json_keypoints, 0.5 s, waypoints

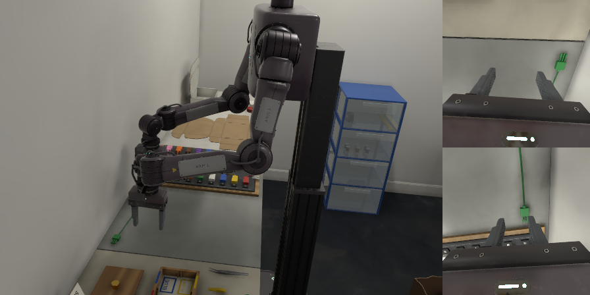R 479 -22 81, 0 0 -100, 99 -13 0, 41. L 430 291 81, 0 0 -100, 99 -14 0, 73. Base. Camera 212 1363 852, 0 -91 -42, -100 -3 6
{"right": {"points": [479.8, -21.5, 201.4, 449.5, -17.9, 81.5, 509.5, -25.8, 81.4]}, "left": {"points": [429.5, 291.3, 201.1, 475.8, 284.9, 81.1, 383.5, 297.6, 81.0]}, "base": [0.0, 0.0, 0.000]}

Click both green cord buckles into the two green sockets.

{"right": {"points": [495.0, -28.0, 150.5, 464.7, -24.4, 30.6, 524.7, -32.3, 30.4]}, "left": {"points": [512.9, 277.5, 151.5, 559.3, 270.7, 31.7, 466.9, 282.6, 31.4]}, "base": [0.0, -0.1, 0.000]}
